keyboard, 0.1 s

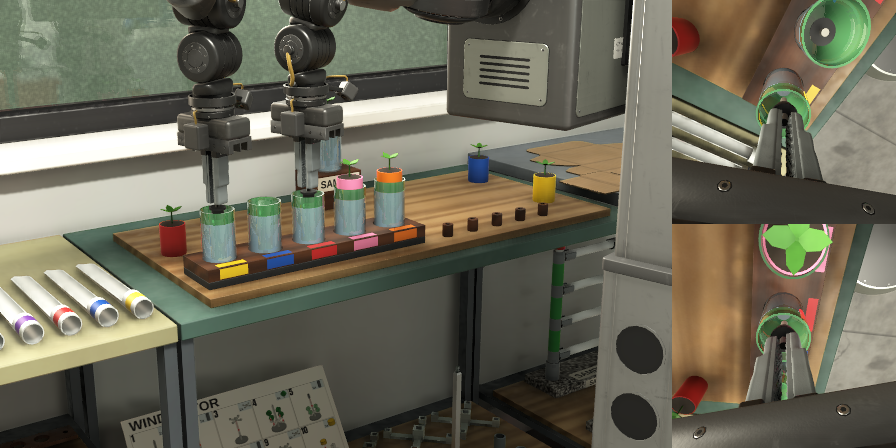R -49 373 1496, 0 100 0, 79 0 -61, 6. L -183 373 1409, 0 100 0, 76 0 -64, 6. Base. Camera 518, 0 29 96, 100 1 0

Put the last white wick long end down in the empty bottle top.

R> f9 x1 L> f10 x2
